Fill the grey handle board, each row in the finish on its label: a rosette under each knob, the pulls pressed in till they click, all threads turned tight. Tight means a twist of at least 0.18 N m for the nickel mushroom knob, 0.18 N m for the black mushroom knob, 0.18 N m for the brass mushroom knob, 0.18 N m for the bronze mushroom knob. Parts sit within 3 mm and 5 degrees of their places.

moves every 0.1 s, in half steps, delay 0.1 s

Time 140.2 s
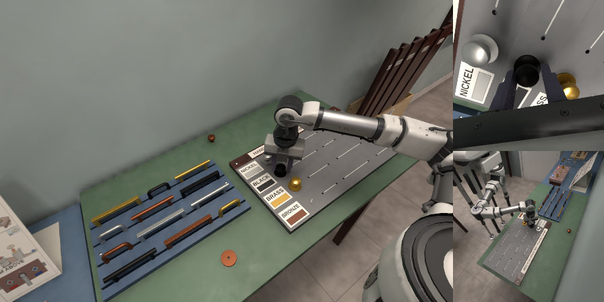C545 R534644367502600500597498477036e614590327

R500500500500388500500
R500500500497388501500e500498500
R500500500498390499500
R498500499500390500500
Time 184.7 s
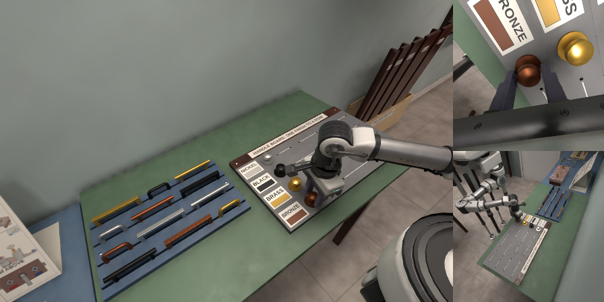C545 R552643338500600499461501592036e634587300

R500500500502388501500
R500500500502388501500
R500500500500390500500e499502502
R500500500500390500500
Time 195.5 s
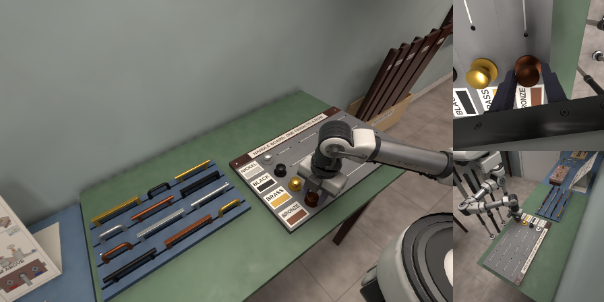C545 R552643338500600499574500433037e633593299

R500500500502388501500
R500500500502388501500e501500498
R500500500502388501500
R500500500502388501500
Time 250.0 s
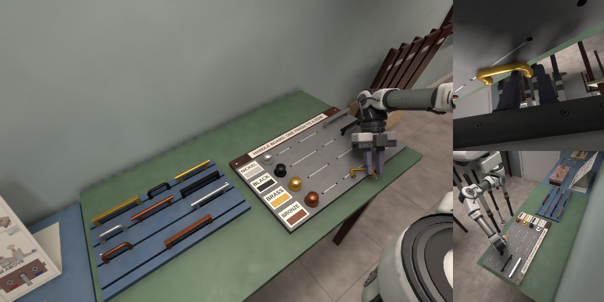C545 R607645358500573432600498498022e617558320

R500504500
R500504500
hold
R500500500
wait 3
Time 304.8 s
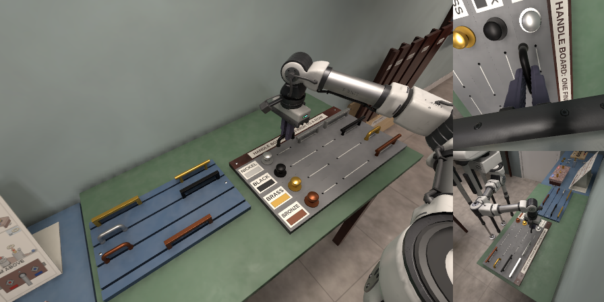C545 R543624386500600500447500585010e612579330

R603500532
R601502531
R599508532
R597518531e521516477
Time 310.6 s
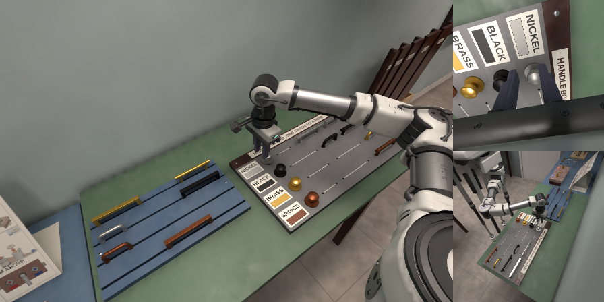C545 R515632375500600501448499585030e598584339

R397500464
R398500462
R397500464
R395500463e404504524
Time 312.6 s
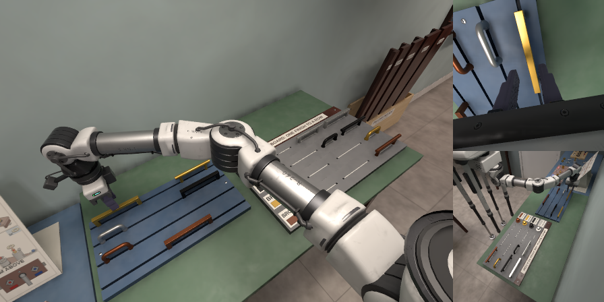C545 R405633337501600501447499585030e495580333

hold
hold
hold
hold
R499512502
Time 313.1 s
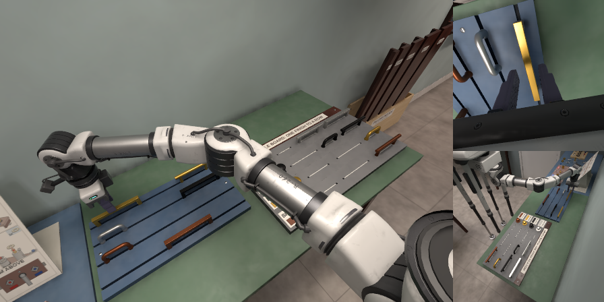C545 R403635336500600502447499585030e494580331

R499524502
R498530499
R498530499
R500526500499500502500
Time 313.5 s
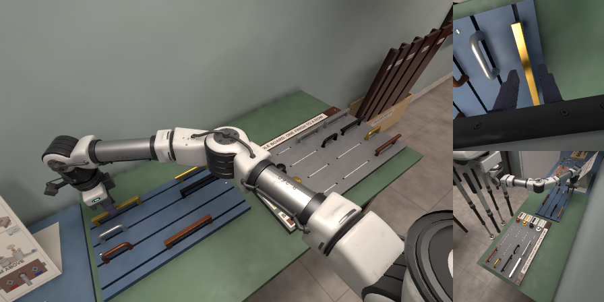C545 R403639336501600502447499585030e493582331

R500518500
R500508500
R500502500
R500500500500500500470
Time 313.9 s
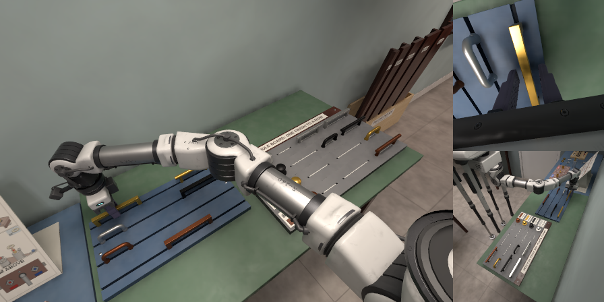C545 R403643336500600501447499585030e494584331

hold
hold
hold
hold
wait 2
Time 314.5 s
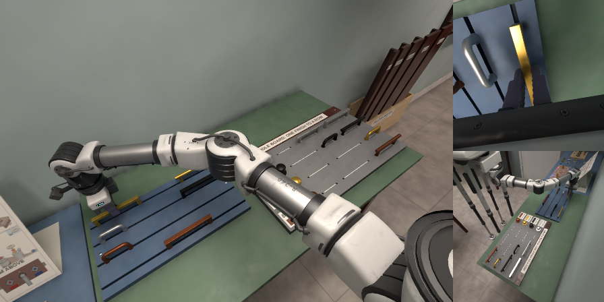C545 R403643336500600501447499585012e494584331

hold
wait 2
R500486500
R502468501
R512444504
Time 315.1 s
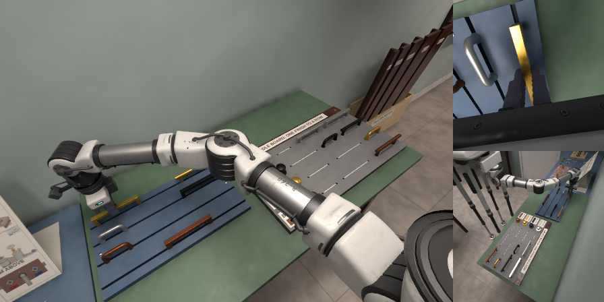C545 R403641336500600501447499585011e494584332

R526428507
R553430515
R579442521
R596464528
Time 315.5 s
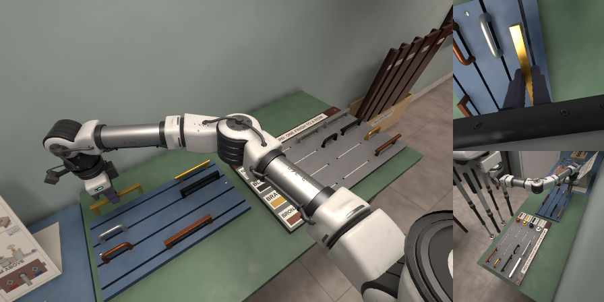C545 R411627338499600502447498585011e500577336

R605484528
R608496530e605508546
R608500530e602512538
R608500530501500498500e606512531
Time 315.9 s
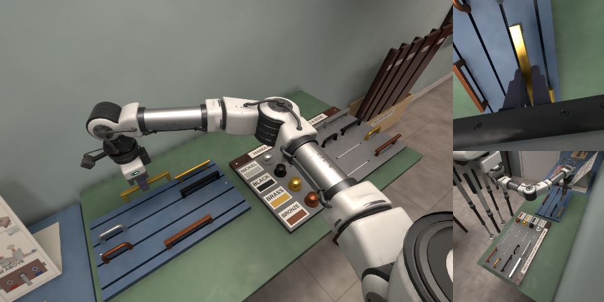C545 R434624344499600501447499585011e521576347

R608498530
R609502528
R607502529
R607502529
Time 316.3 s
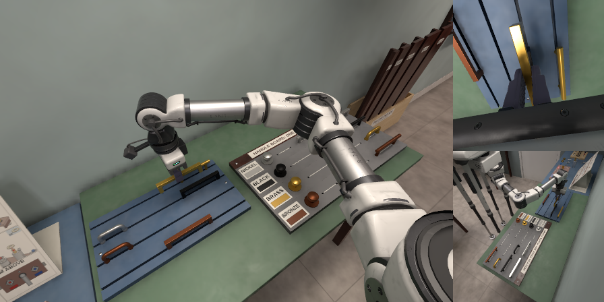C545 R457624350500600502447498585011e544578352

R608500530
R608500530
R607500529e605480481
R605500528e604474474
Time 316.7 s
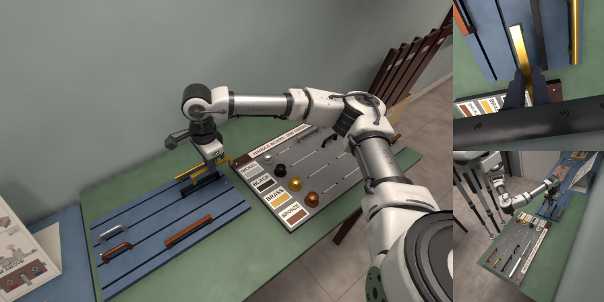C545 R481624356500600501447499585011e567579351

R605500528
R607500529
R607500529
R607500529
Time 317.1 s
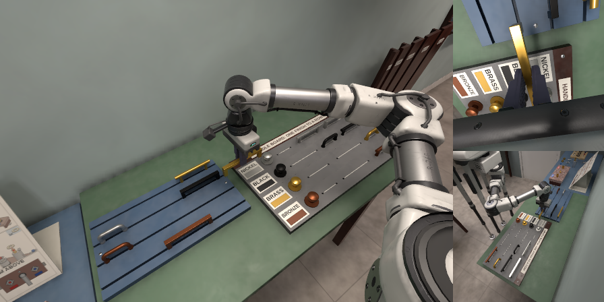C545 R504624363500600501447499585011e590577344

R605500528500500500500
R604498530
R606498531
R606500531
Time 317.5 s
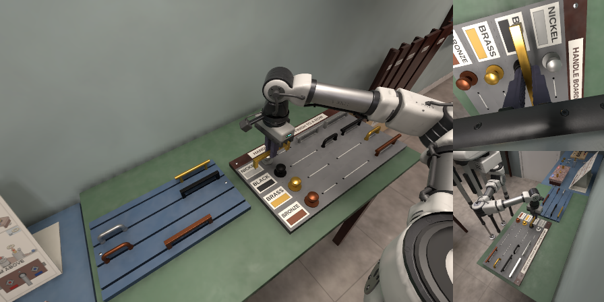C545 R527624368500600501447499585011e608578333

R607500529
R607500529
R604498530
R604498530
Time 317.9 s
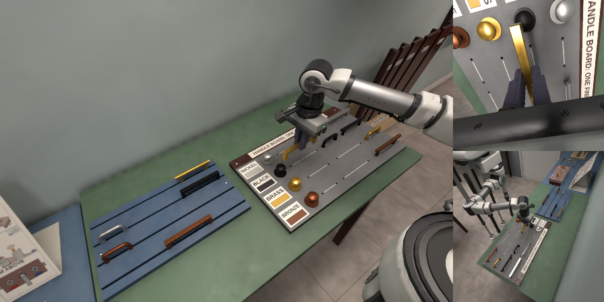C545 R551624374500600501447499585011e621579321

R606500531
R607500529
R605502528
R604508530e520510470
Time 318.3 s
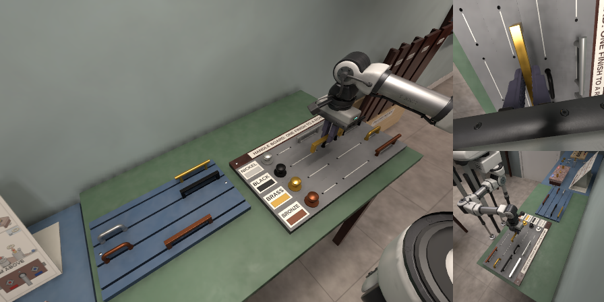C545 R574624381500600500447499585011e628580310

R600518528
R586536525
R567554519
R537554511
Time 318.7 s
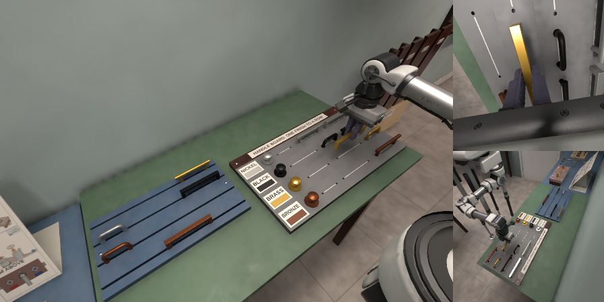C545 R595630386500600500447500585011e632583304

R513542505
R500522500500500500500
hold
hold
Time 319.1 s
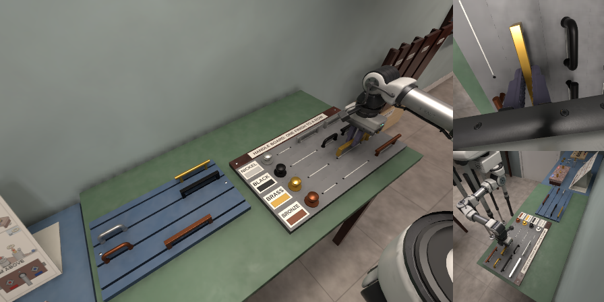C545 R598638387500600500447500585011e632587303

R500500500
R502502501
R504506500
R504508500
R502510501
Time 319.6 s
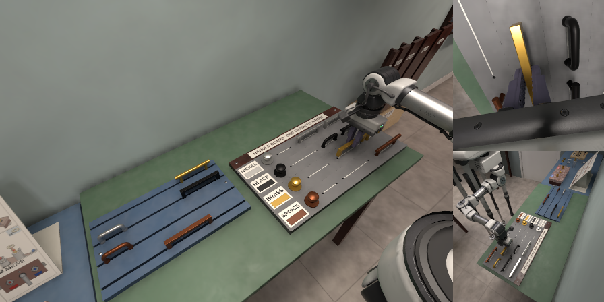C545 R598639387500600500447500585011e632587303

R500510500
R500510500
R500510500
R500510500
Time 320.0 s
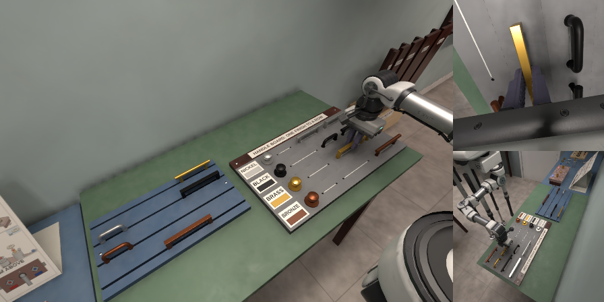C545 R599642387500600500447500585011e632588303

R500512500
R500516500
R500520500
R500524500
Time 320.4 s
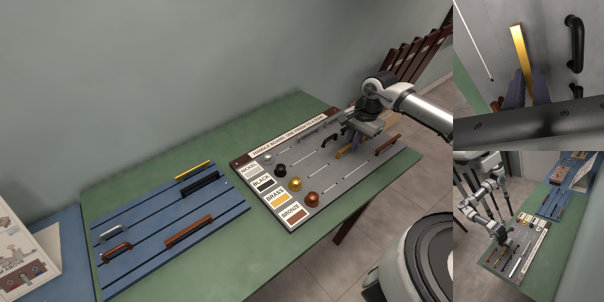C545 R598642387501600501447500585011e632589303

R501500503500500500500
R502500501
hold
hold
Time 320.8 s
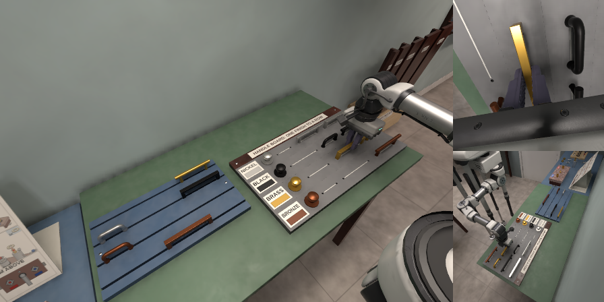C545 R598642387501600501447500585011e632589302

hold
hold
R500498500499502502500
R500498500499502502516
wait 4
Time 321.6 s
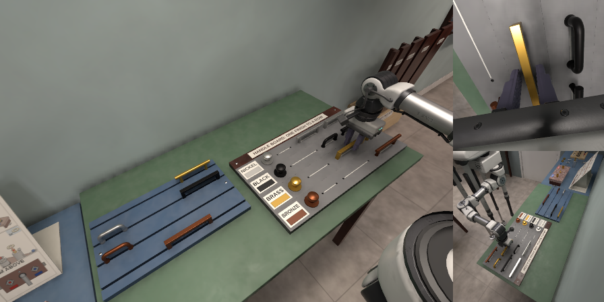C545 R598642387500600500448500585027e632588303

hold
R500482500
R493464496500500500503
R466458482
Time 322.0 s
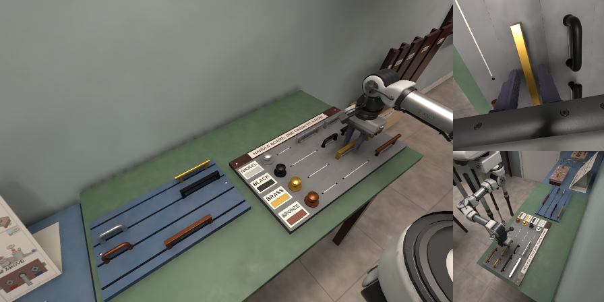C545 R598639387500600500448500585027e632588303

R437464465
R418476454
R406488450
R403498449e493504514
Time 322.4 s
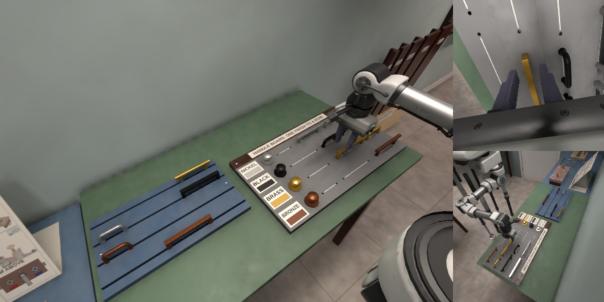C545 R584632379500600501448499585030e632584303

R404500447e486508522
R404500447e482506529
R405502450500498500500e480502534
R405502450e474502541
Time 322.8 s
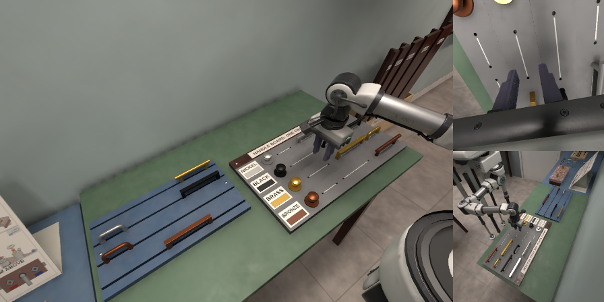C545 R562633368500600501448499585030e630585307

R405498450e469496545
R403500449e465500549
R403500449e458500555
R405502450e446498560
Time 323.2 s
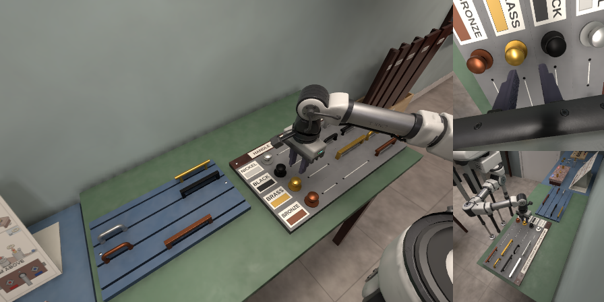C545 R541632358500600501447499585030e623585317

R405500450e440496561
R405500450e433496562
R405500450e424494562
R403500449e418496561
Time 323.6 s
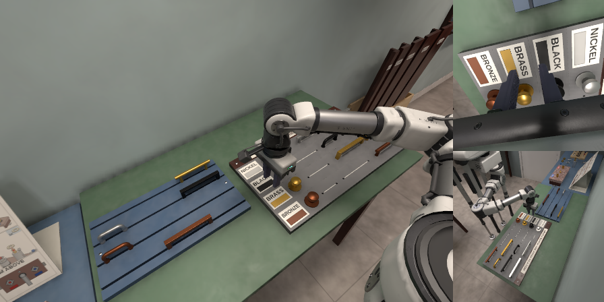C545 R520632347500600501447499585030e611584331

R403500449e408496558
R405500450e402494552
R405500450e396496547
R405500450
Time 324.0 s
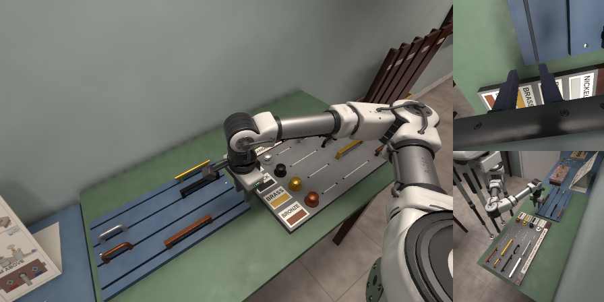C545 R498632336500600501447499585030e591582344

R405500450
R404498451498500499500
R405500450
R408502451
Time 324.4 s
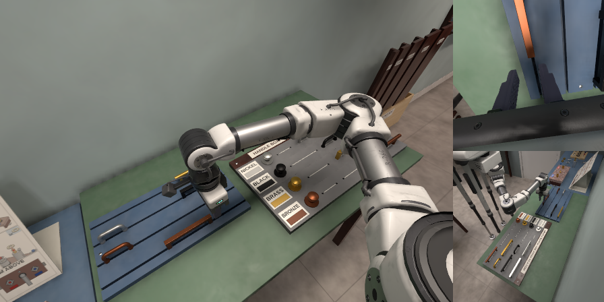C545 R477632325501600501447500585030e566580351

R417506456e402506502
R442512469
R468518483
R488512493
